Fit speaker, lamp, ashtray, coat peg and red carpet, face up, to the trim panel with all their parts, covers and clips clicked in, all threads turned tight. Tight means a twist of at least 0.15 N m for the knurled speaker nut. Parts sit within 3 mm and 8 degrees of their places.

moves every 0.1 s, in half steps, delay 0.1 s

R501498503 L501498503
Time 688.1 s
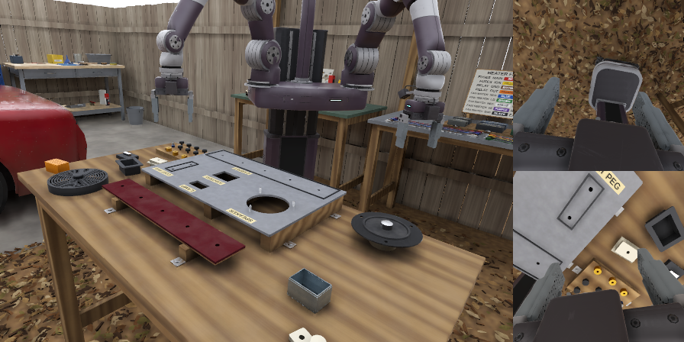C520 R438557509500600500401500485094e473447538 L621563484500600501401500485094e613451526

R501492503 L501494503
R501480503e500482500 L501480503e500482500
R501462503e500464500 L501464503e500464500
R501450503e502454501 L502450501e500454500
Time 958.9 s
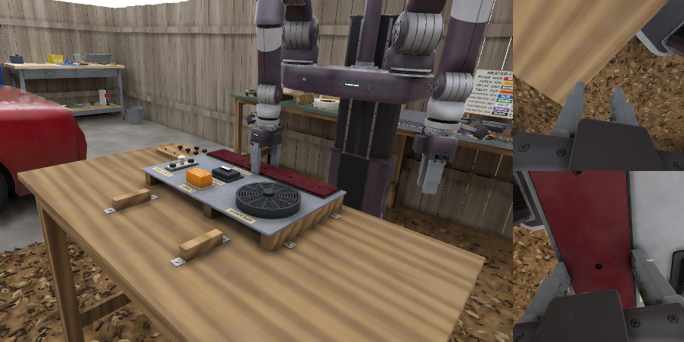C520 R512589494500600500431500427080e510462491 L603573427500600500520500598035e604446435

R499500502498500499513
hold
hold
hold
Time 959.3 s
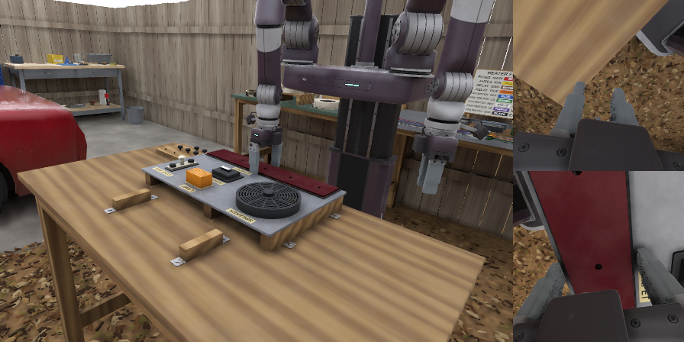C520 R512589494500600500431500427093e510462491 L603573427500600500520500598035e604446435

R499494504500500500500
R492478510500502500500
R481462520500508500500
R457466543500520500500
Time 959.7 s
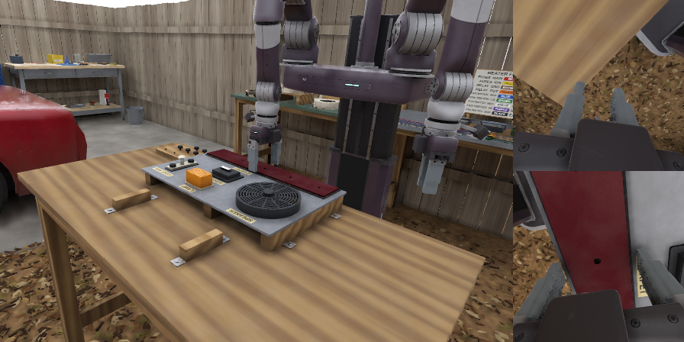C520 R510585496500600500430500429093e508458494 L603573427500600500520500598035e604446435

R432478563500532500500
R419490575500538500500
R415496578500540500500
R417498579502540501500
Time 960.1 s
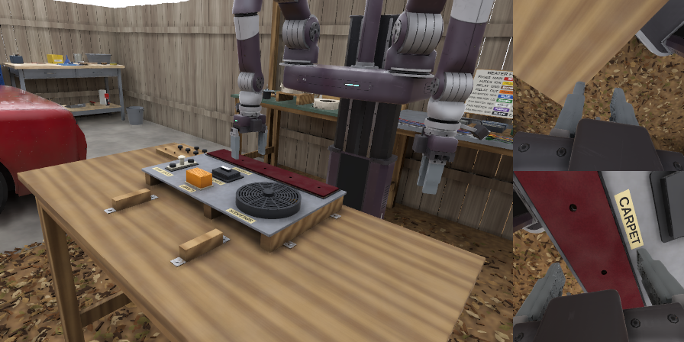C520 R496582507501600499416500446093e496455504 L603573427500600500520500598035e604446435

R417498579502540501500
R417498579502540501500
R415498578501538503500
R414498576501538503500
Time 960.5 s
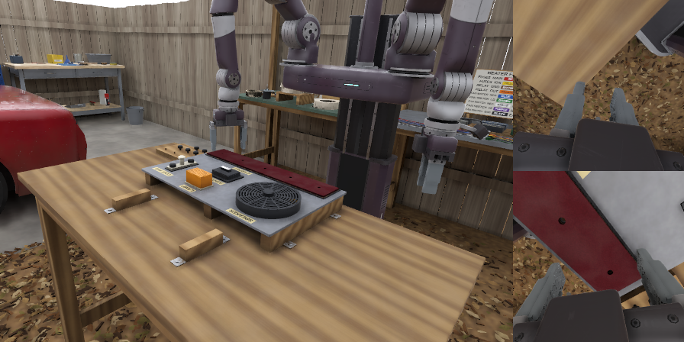C520 R476582526501600499403500475093e478455528 L603573427500600500520500598035e604446435

R416498576502540501500
R416498576502540501500
R414498576500540500500
R414498576499540502500
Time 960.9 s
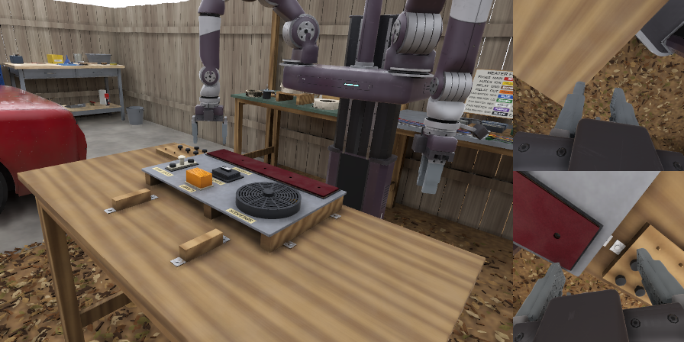C520 R458582541501600500400501504093e471456544 L603573427500600500520500598035e604446435

R418498577502538501500
R415498578502540501500
R416502576502540501500
R422512572501536503500
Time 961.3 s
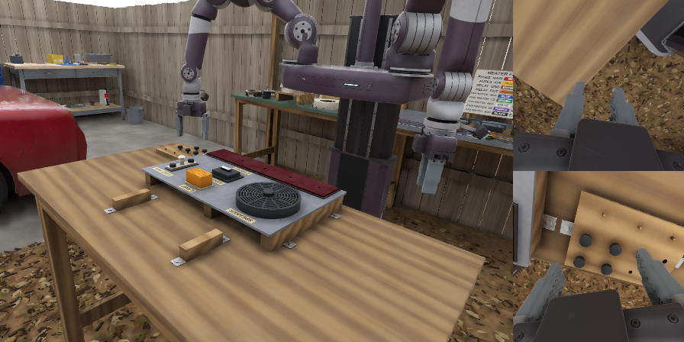C520 R440582557501600499405501532093e467460556 L603573427500600500520500598035e604446435

R431526565501532503500
R455538542502522501500
R479542520
R496528505
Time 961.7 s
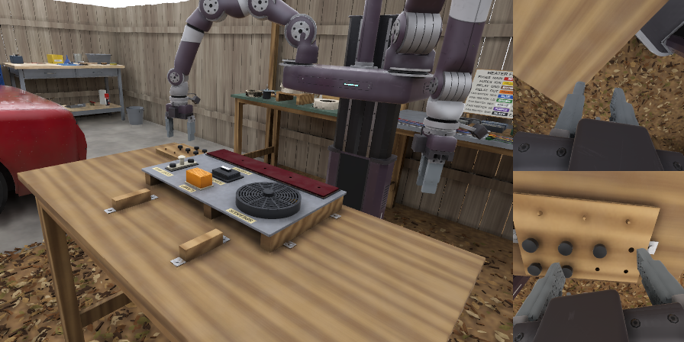C520 R430589566501600500412501547093e464471562 L603573428500600500520500598035e604446435

hold
hold
hold
hold
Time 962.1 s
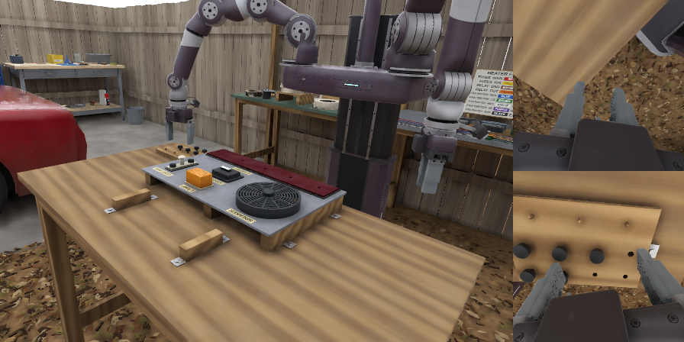C520 R430590566500600500412500547093e464472562 L603573427500600500520500598035e604446435

hold
hold
R503498499
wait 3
R502498501500500500460
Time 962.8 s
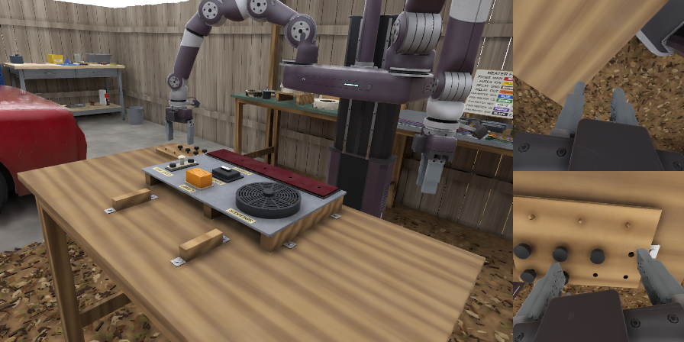C520 R430591566500600500412500547093e464472562 L603573427500600500520500598035e604446435

R502498501500500500460
R503498499499500502460
R504498500499500502484
R504498501
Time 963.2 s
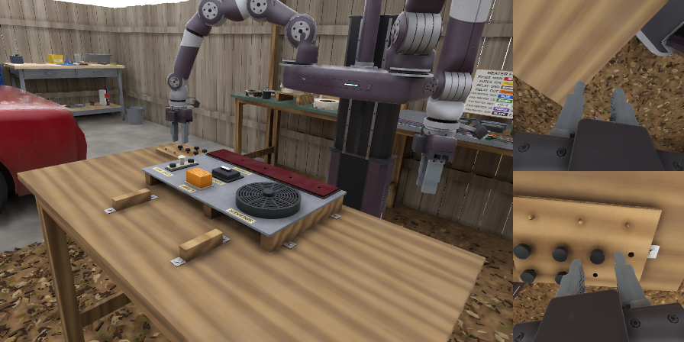C520 R430591566500600500412500547038e464472562 L603573427500600500520500598035e604446435

hold
R503504499500502500500
R501512496
R501516496
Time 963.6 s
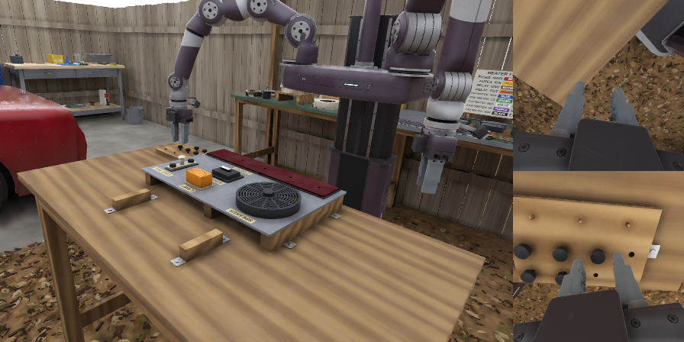C520 R430591566500600500412500547036e463473562 L603573427500600500520500598035e604446435

R501516498
R502514501
R504510501
R502506501
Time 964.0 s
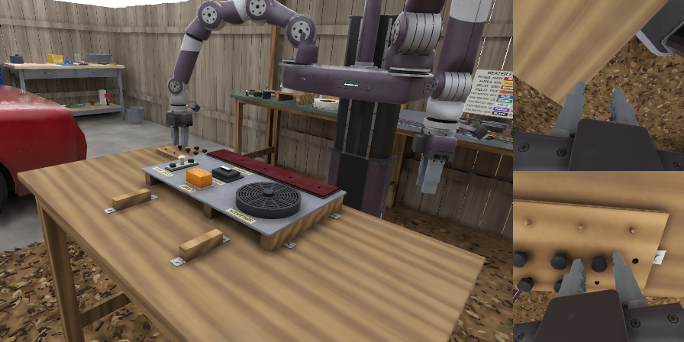C520 R430595565500600500412500547036e463476562 L603573427500600500520500598035e604446435

hold
R502498501
hold
hold
R502498501500500500464
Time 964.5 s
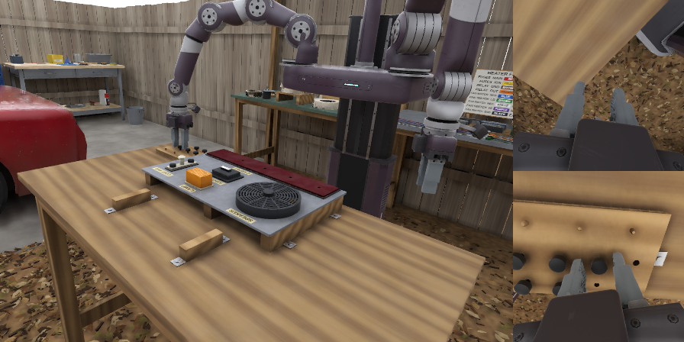C520 R430596565500600500412500547036e463477562 L603573427500600500520500598035e604446435

hold
hold
hold
R504484500
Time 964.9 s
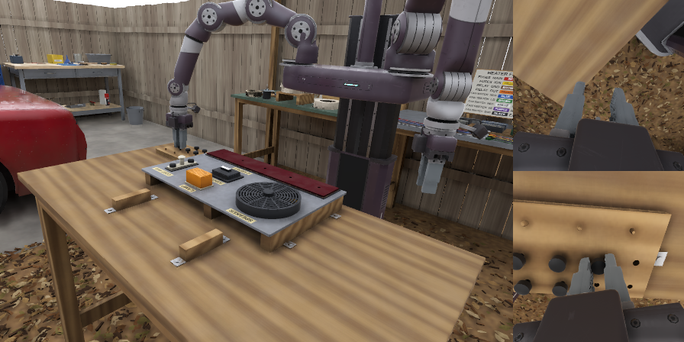C520 R430596565500600500412500547018e463477562 L603573427500600500520500598035e604446435

R504462500
R518444488500506500500
R541436467500514500500
R564444448500520500500
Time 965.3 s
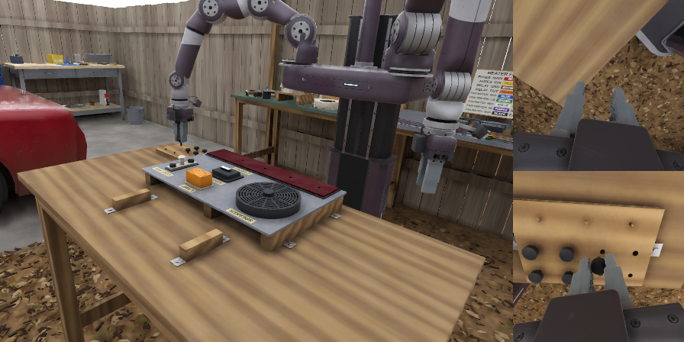C520 R434586562499600500414499552018e465466560 L603573428500600500520500598035e604446435

R580462435499524497500
R586480431499526497500
R586488429498528499500
R588490430498528499500
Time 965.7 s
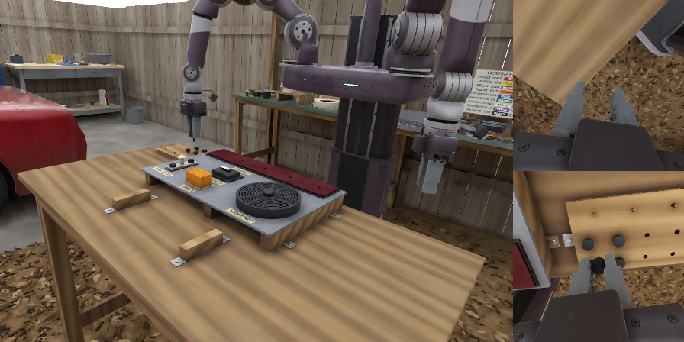C520 R450580548499600500425499567018e470456550 L603573427500600500520500598035e604446435

R588490430499528497500
R586492431501528498500
R584494430500528500500
R570500442500524500500e528496440
